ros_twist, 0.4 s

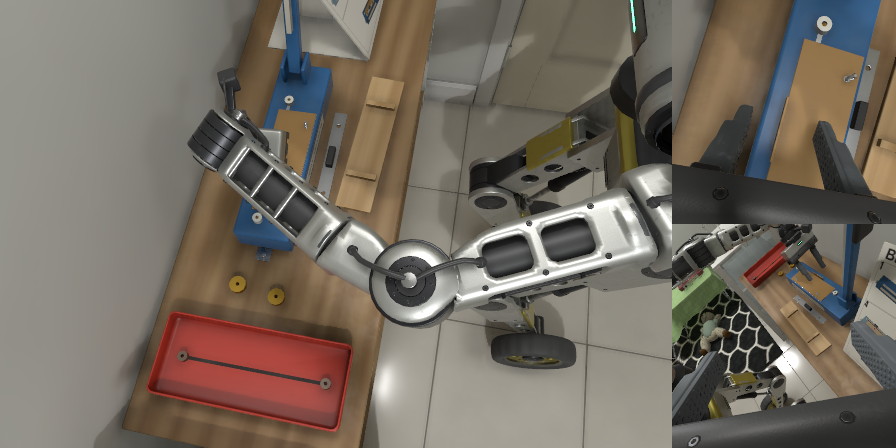R 303 -308 406, 33 79 -52, 83 -50 -23, 110. L 564 59 83, 0 -48 -88, -100 2 0, 54. Base. Camera 351 489 847, 10 -38 -92, -99 -11 -6

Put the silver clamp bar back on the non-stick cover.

right_twist: {linear: {x: 0.000, y: 0.000, z: 0.000}, angular: {x: 0.00, y: 0.00, z: 0.00}}
right_gripper: {position: 0.110}
left_twist: {linear: {x: -0.081, y: -0.032, z: 0.030}, angular: {x: -0.03, y: -0.01, z: 1.30}}
left_gripper: {position: 0.054}
cmd_vel: {linear: {x: 0.000, y: 0.000}, angular: {z: 0.000}}
